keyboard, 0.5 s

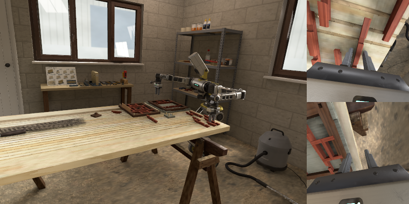R 73 469 2189, -1 100 0, -51 0 86, 40. L 534 547 1547, 0 100 0, 86 0 51, 30. Base. Camera 1312, 1 25 97, 100 -6 0

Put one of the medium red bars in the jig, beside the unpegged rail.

L> r12 x30
